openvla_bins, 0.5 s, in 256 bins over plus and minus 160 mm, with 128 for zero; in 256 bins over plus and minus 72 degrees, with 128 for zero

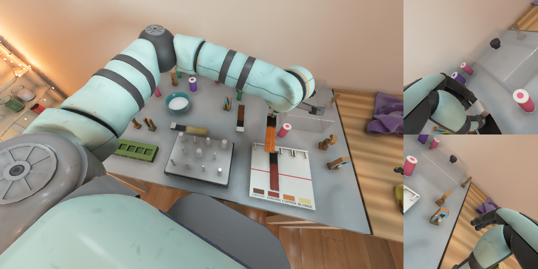R 457 125 342, 6 52 85, 47 -77 43, 81, tips 13 -10 103, 18 89 104, 3 90 105. L 237 -77 498, 15 53 84, -28 83 -48, 17, tips 12 -24 104, 18 -54 105, 3 -54 105. Base. Head 28 52. Camera 1344, -7 -51 -86

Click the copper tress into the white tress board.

128 128 128 128 128 128 255 128 128 128 128 128 128 128 128 128 175 193 110 127 128 123 9 128 128 128 128 128 128 128 128 128 128 128 128 128 128
